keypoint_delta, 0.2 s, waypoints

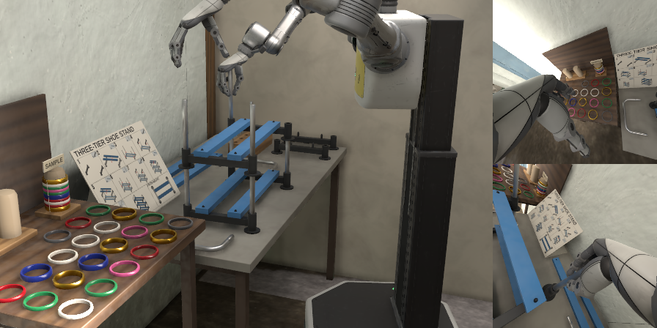R -58 459 2289, 1 100 0, -96 1 -27, 7, tips 16 37 134, 26 60 135, 7 60 135, -11 46 61. L -113 228 1586, 14 99 4, 96 -14 24, 104, tips 9 10 133, 25 -112 135, 6 -113 135, -11 -113 131. Base. Camera 809, 0 31 95, 100 0 0

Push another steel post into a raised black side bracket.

R501504501493500498506499501t501515495i498494498m499491496r500500500 L500500500500501499500500499
